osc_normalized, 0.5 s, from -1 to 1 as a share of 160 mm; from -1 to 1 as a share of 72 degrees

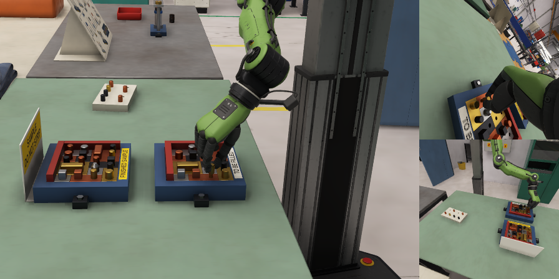R 401 -580 62, -22 -10 -97, 43 -90 0, 1, tips 15 34 124, 16 56 126, 7 45 63, -10 43 55. Base. Camera 1381 -916 558, -87 29 -39, 30 95 4

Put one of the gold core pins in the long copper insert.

[0.000, 0.000, -0.053, 0.010, 0.000, 0.014, 0.87, -0.014, -0.118, 0.030, -0.019, 0.111, 0.035, 0.000, 0.000, 0.000, 0.000, 0.000, 0.000, 0.000, 0.000, 0.000]
